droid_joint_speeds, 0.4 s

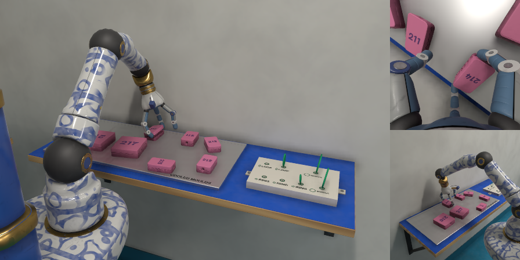R joints -6 41 8 79 -28 68 -66, 596 24 39, 0 -35 -94, -3 94 -35, 95, tips 0 -56 147, 49 26 146, -48 26 146. Torso joints 424. Base. Camera -530 -577 584, 85 35 -40, 38 -92 0

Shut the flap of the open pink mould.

[0.00, 0.02, -0.01, 0.03, -0.01, -0.04, 0.02, 0.35, 0.000, 0.000, 0.000, -0.002, 0.002, 0.002, 0.000, 0.000, 0.003, 0.000, 0.000, 0.000, 0.000]
